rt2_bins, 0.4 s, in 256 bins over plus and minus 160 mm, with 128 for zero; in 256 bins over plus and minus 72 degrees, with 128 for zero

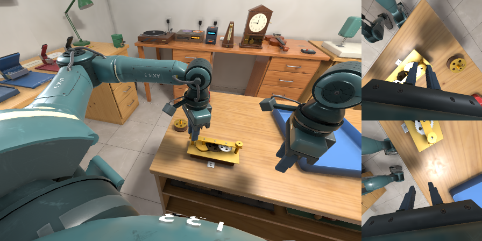R 417 -21 127, -1 0 -100, 99 16 -1, 34. L 387 226 87, -1 1 -100, 58 81 0, 22. Base. Head 38 42. Camera 96 51 448, 59 46 -67, 61 -79 0

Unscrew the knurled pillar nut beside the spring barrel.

0 128 128 128 128 128 128 177 128 128 128 128 128 149 230 128 128 128 128 128
